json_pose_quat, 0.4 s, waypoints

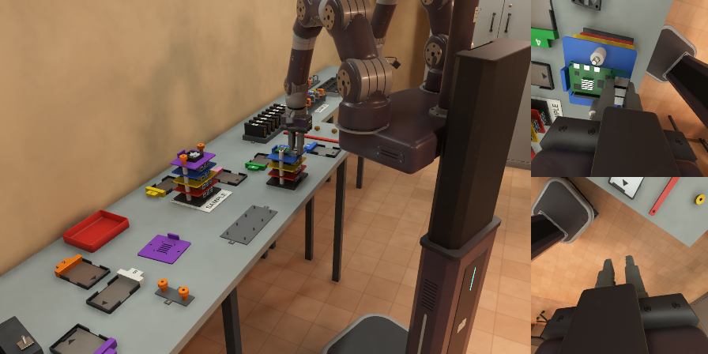R 391 -294 1067, 0 0 -100, 87 -50 0, 21. L 419 56 976, 0 0 -100, -93 -36 0, 18. Base. Camera -554 1022 1604, 67 -57 -47, -66 -75 -4
{"right": {"position": [0.391, -0.294, 1.067], "rotation": [0.000, -0.865, -0.502, -0.001], "gripper": 0.021}, "left": {"position": [0.419, 0.056, 0.976], "rotation": [0.002, -0.826, 0.563, 0.000], "gripper": 0.018}, "base": [0.000, 0.000, 0.000]}

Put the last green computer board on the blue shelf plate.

{"left": {"position": [0.419, 0.056, 0.977], "gripper": 0.033}}
